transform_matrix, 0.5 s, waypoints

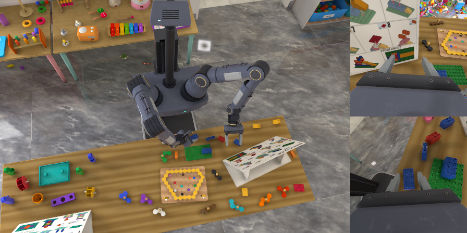R 312 105 799, -26 68 -68, 93 36 0, 48. L 436 329 907, 76 -7 -65, -8 -100 0, 74. Base. Camera 919 -174 2579, -40 10 -91, 18 98 2
right matrix: -0.242 0.935 -0.261 0.312 0.637 0.356 0.684 0.105 0.732 -0.001 -0.681 0.799; gripper: 0.048
left matrix: 0.647 -0.084 0.758 0.436 -0.054 -0.996 -0.065 0.329 0.761 0.001 -0.649 0.907; gripper: 0.074
base: 0.000 0.000 0.000

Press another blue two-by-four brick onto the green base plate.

right matrix: -0.243 0.934 -0.260 0.310 0.637 0.356 0.684 0.109 0.732 0.000 -0.682 0.781
